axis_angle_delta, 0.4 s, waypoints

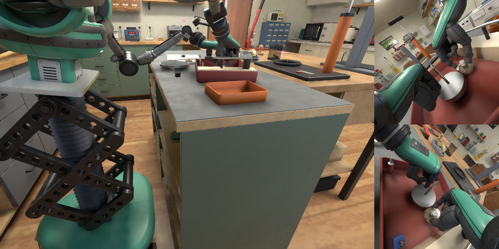R 584 78 907, 3 2 -100, 85 53 3, 14, tips 15 26 124, 15 67 126, 6 44 74, -10 40 66, -22 39 60. L 611 171 896, 36 -23 -91, -77 48 -42, 0, tips 21 -44 80, 17 -48 125, 6 -44 74, -10 -40 67, -22 -39 60. Base. Camera 233 -687 1057, 21 86 -47, 97 -24 1

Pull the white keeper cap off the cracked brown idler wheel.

right position: 0.2 0.1 -0.3; rotation: -0.40 0.89 -0.22 0.1; thumb: 0.0 0.0 0.0; index: -0.1 0.0 0.0; middle: 0.0 -0.1 0.0; ring: 0.0 0.0 0.0; little: 0.0 0.0 0.0
left position: 0.1 0.2 -1.4; rotation: 0.50 0.87 0.03 1.5; thumb: 0.0 0.0 0.0; index: 0.1 0.8 -0.3; middle: 0.0 -0.1 0.0; ring: 0.0 0.0 0.0; little: 0.0 0.0 0.0
base: 0.0 0.0 0.0
